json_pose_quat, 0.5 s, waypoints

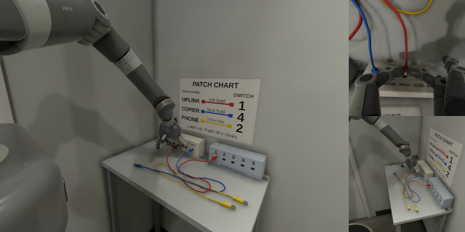R 749 273 57, 43 10 -90, -17 98 3, 7, tips 0 -18 159, 30 96 176, 0 12 161, -30 94 177. Camera 126 -241 421, 75 62 -23, 64 -77 1
{"arm": {"position": [0.749, 0.273, 0.057], "rotation": [0.223, -0.080, 0.971, 0.034], "gripper": 0.007, "thumb": [0.000, -0.018, 0.159], "index": [0.030, 0.096, 0.176], "middle": [0.000, 0.012, 0.161], "ring": [-0.030, 0.094, 0.177]}}

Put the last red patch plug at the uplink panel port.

{"arm": {"position": [0.761, 0.271, 0.058], "rotation": [0.225, -0.080, 0.971, 0.034], "gripper": 0.000, "thumb": [0.000, -0.004, 0.150], "index": [0.030, 0.094, 0.176], "middle": [0.000, -0.009, 0.147]}}
